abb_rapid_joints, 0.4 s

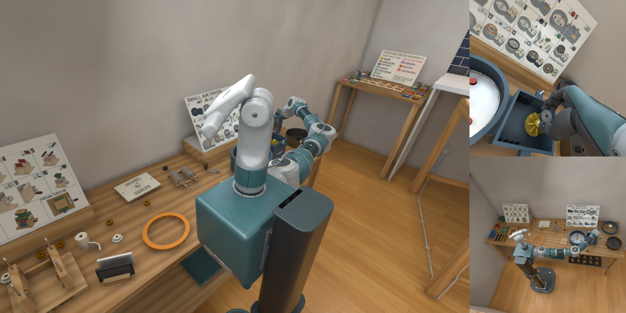R joints 76 84 -73 48 104 -59 -31, 466 -716 164, -1 0 -100, 98 -18 -1, 19, tips 15 30 125, 24 64 125, 6 65 125, -10 43 56, -22 42 51. Torso joints 681. Base. Camera -228 352 815, 57 -61 -55, -71 -70 5
MoveAbsJ [76.4,84.1,-72.5,48.0,104.0,-59.4,-30.9], vmax, fine, tool0;
g_MoveTo 19.1;
Set_thumb [15.1,30.4,124.6];
Set_index [24.3,63.5,125.4];
Set_middle [5.7,65.4,125.0];
Set_ring [-10.0,43.0,56.1];
Set_little [-21.9,42.0,50.9];
Set_torso [680.9];
Set_base [0.0,0.0,0.0];

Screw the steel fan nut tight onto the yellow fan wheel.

MoveAbsJ [73.2,81.8,-72.6,42.2,108.0,-57.2,-36.2], vmax, fine, tool0;
g_MoveTo 4.5;
Set_thumb [16.8,44.6,120.5];
Set_index [22.4,55.8,124.0];
Set_middle [5.6,58.9,122.5];
Set_ring [-10.1,43.3,56.0];
Set_little [-21.6,42.0,50.9];
Set_base [-0.1,0.1,0.0];
